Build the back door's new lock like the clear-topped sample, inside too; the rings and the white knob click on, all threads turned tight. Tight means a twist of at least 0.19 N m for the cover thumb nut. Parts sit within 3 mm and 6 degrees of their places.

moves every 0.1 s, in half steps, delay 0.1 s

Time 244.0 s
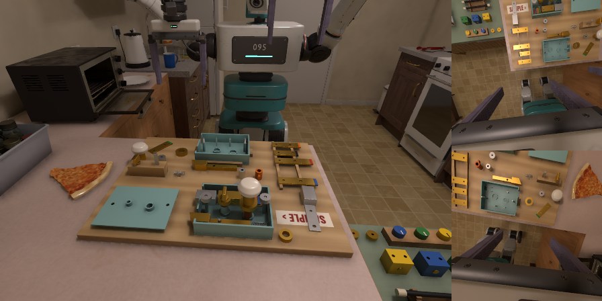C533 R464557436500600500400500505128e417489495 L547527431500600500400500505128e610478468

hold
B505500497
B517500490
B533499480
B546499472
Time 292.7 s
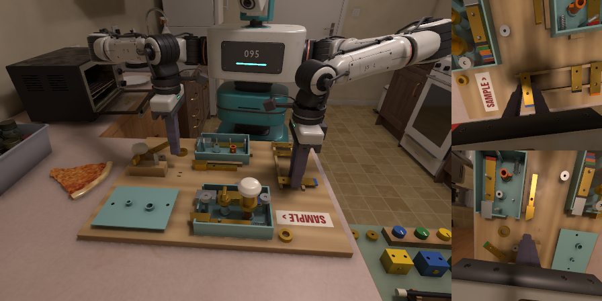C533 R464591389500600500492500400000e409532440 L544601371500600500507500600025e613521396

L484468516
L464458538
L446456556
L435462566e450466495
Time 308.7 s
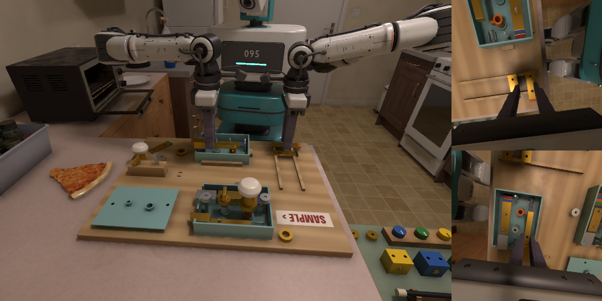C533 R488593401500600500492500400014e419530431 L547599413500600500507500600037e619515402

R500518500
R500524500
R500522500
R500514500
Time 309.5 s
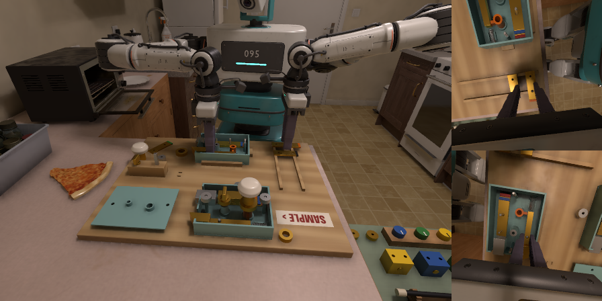C533 R488600401500600500493500400014e419534431 L547599413500600500507500600037e619515402

R500508500
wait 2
R502500501500500500510
R502500501500500500505
hold
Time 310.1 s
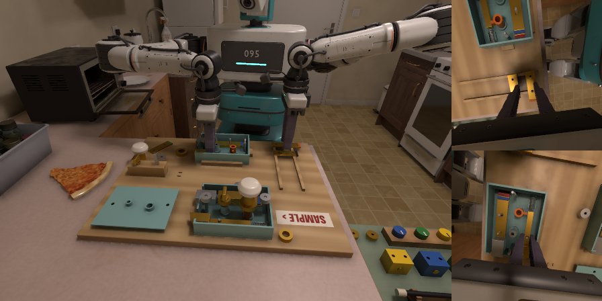C533 R488602401500600500493500400014e419535431 L547599413500600500507500600037e619515402

R500500500
hold
hold
R500498500
R500486500 L499500507
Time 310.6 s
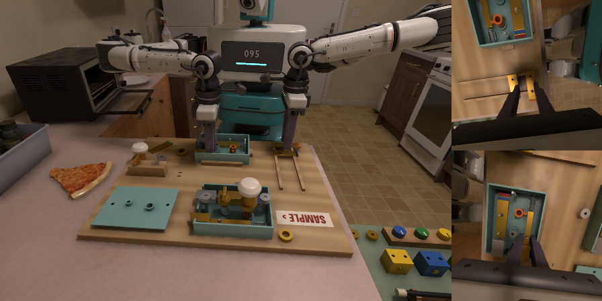C533 R488602401500600500493500400019e419535431 L547599413500600500507500600037e619515402

R500468500 L501500514
R497444500500498500500 L502500517
R489426504500492500500e497460510 L502500517
R459444515500474500500e469472531
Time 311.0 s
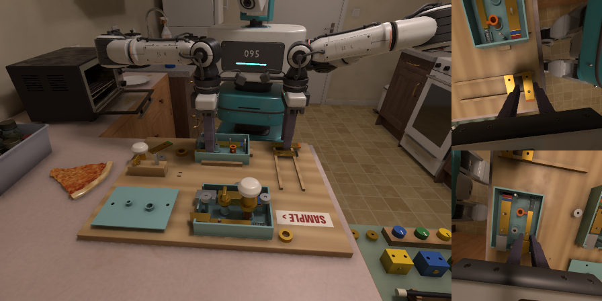C533 R487593401500600500495500400019e419532431 L547599416500600500507500600037e619515402

R427474528500454500518
R412500534502444501500
R412514534502442501500
R412522534502442501500
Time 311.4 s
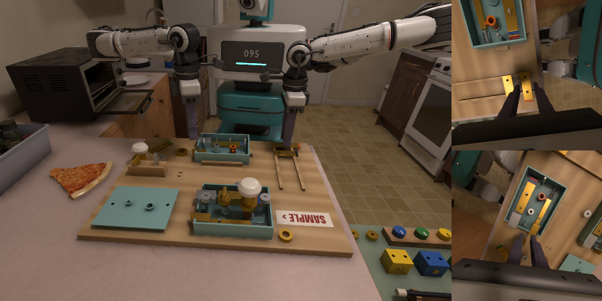C533 R472588407500600500528500404019e408530441 L547599416500600500507500600037e619514402

R412526534500442500500
R415530534500442500500
R421532530502446501500
R440532523502458501500
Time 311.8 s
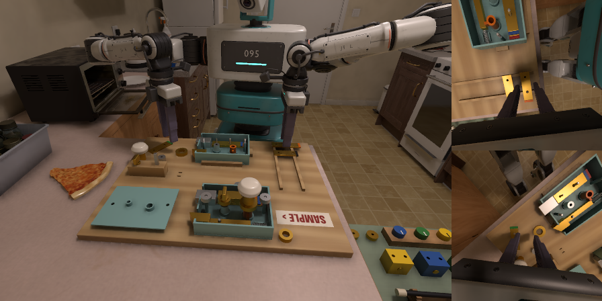C533 R455593413501600500562499422037e396537459 L547599416500600500507500600037e619514402

R462526515500472500500e484506544
R481516508499486502500
R493504502
hold
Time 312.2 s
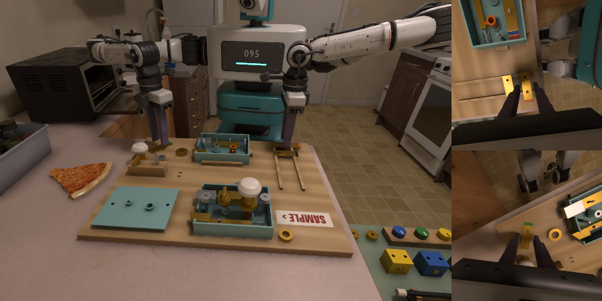C533 R446599417500600500578500438037e392539469 L547599416500600500507500600037e619514402

hold
L500508500
L500516500
L500514500
L498506499
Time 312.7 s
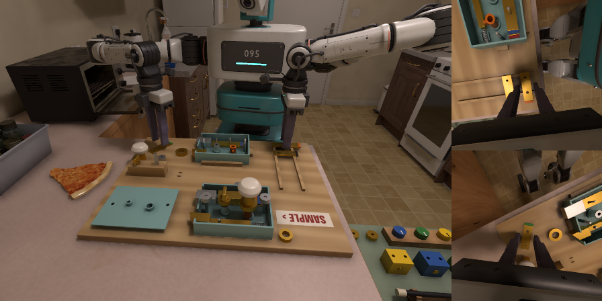C533 R446599417500600500578500438037e392539469 L547600416500600500507500600037e619515401

hold
hold
L500500500500500500480
hold
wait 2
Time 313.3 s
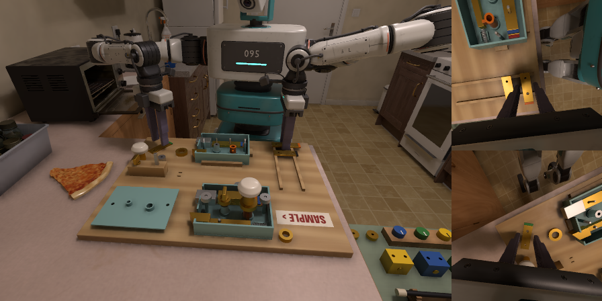C533 R446599417500600500578500438037e392539469 L547601416500600500507500600037e618516401

hold
hold
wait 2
L494482501500500500490
L484466500
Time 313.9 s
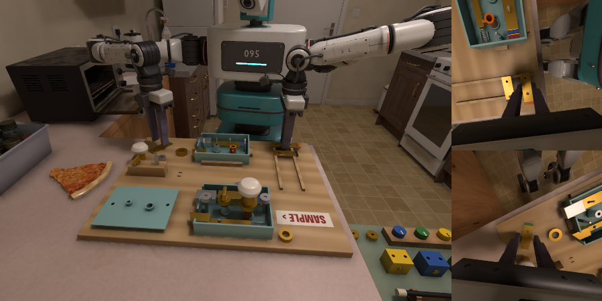C533 R446599417500600500578500438037e392539469 L547601416500600500508500600025e618516401

L460456501e458466497
L436456502e434460489
L421464502
L416474501
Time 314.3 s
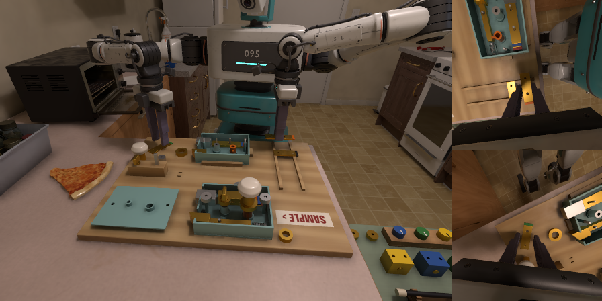C533 R446599417500600500578500438037e392539469 L539593416500600500508500600025e610509400

L416482501
L415488503
L412494503e412490497
L413500501e413494501
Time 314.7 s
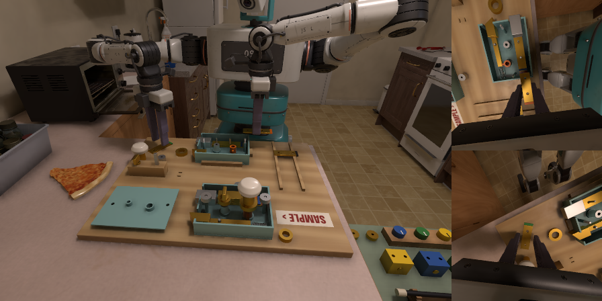C533 R446599417500600500578500438037e392539469 L520588417501600500507500600025e591506397

L415510500e415504503
L421518502
L445524501
L472524500
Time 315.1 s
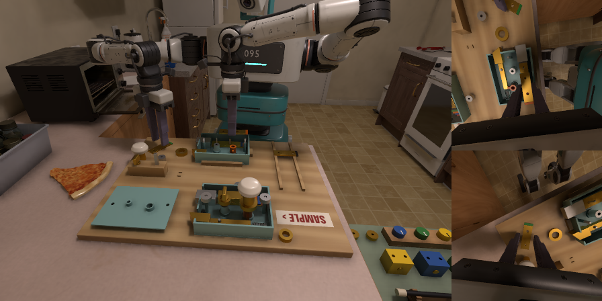C533 R446599417500600500578500438037e392539469 L502590417501600500507499600025e572506397

L490514500
hold
hold
L501500498
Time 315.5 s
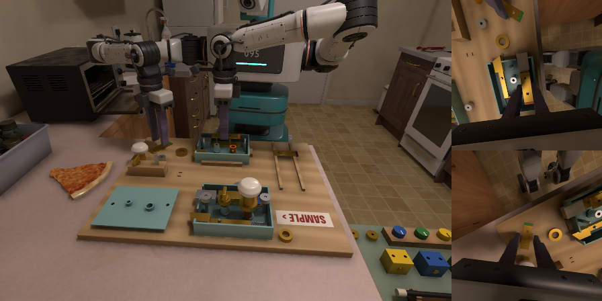C533 R446599417500600500578500438037e392539469 L498593418500600500508500600025e568508397

hold
hold
L500504500
L500508497
L501510498
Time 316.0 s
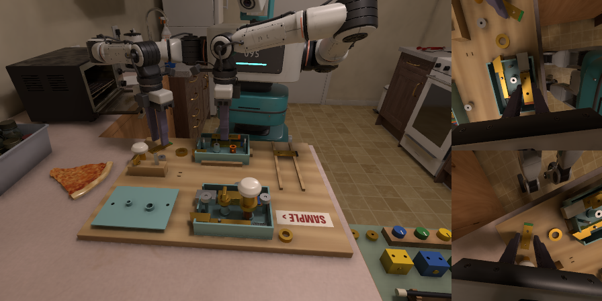C533 R446599417500600500578500438037e392539469 L498594417500600500507500600025e568509397

L500512500
L500514500
L500516500
L500516500
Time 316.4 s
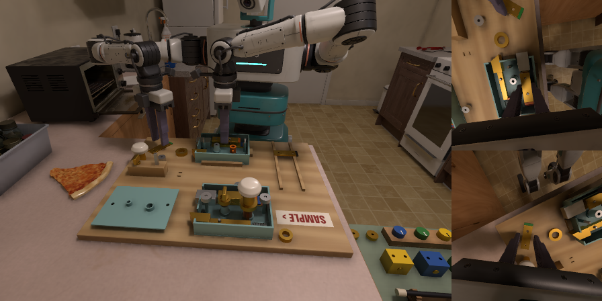C533 R446599417500600500578500438037e392539469 L498597417500600500507500600025e568510396

L500514500
L500508500
hold
hold
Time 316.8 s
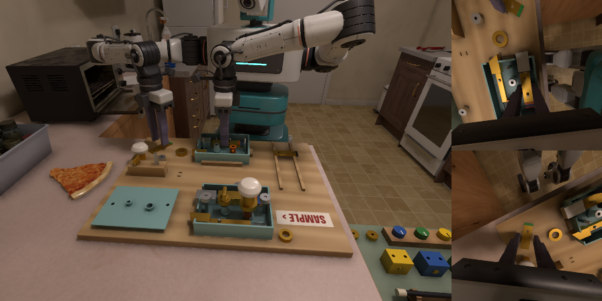C533 R446599417500600500578500438037e392539469 L498599417500600500507500600025e567511396

R498508499 L500500500500500500510
R498518499501502498500 L500500500500500500504
R500522500
R500520500
R500512500
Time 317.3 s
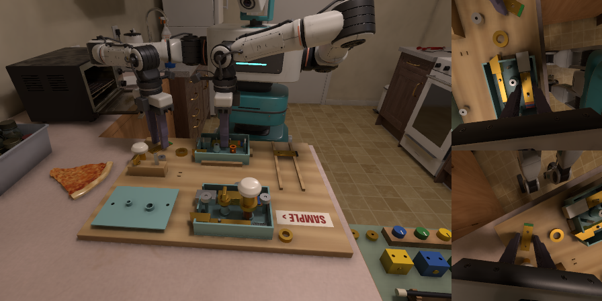C533 R446602417501600500578500437037e392540469 L498599416500600500507500600034e567511396

R500504500
R500502500
R500502500500500500481
hold
